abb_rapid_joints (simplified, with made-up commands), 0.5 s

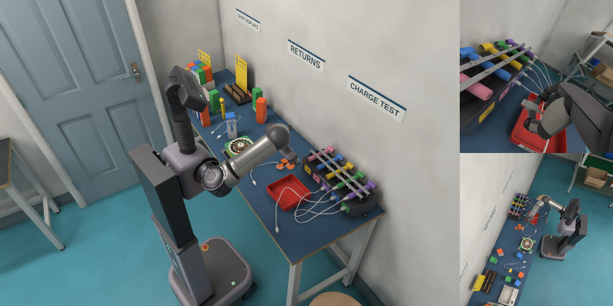R joints 116 16 43 94 91 87 0, 525 -139 145, 36 -11 -93, -26 -97 1, 6, tips 14 26 91, 15 50 92, 6 38 53, -8 36 47. Torso joints 772. Base. Camera -311 -869 1260, 39 61 -69, 79 -60 -9
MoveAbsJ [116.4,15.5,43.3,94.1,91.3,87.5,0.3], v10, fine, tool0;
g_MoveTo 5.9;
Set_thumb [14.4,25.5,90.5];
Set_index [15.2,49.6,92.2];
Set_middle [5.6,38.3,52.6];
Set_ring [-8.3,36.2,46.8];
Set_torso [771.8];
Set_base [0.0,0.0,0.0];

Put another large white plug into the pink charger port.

MoveAbsJ [105.7,19.4,35.9,86.0,81.4,75.8,-4.5], v300, fine, tool0;
g_MoveTo 0.0;
Set_thumb [14.8,36.5,85.6];
Set_index [18.1,37.7,84.4];
Set_middle [5.7,38.3,52.5];
Set_ring [-8.2,36.3,46.7];
Set_base [0.1,-0.1,0.0];
